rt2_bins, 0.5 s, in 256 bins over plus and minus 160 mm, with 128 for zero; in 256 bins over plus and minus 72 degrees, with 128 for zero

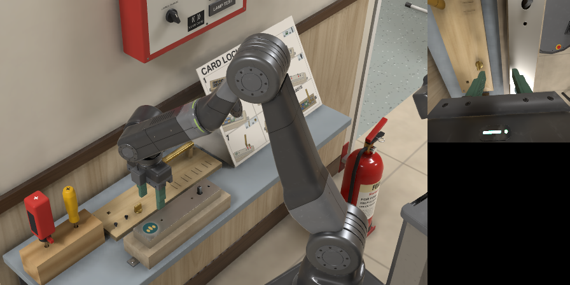R 476 209 98, 0 -1 -100, -98 -18 0, 53. Base. Camera -528 786 1204, 62 -47 -63, -60 -80 1

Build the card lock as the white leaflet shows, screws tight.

0 162 162 102 128 128 128 206 128 128 128
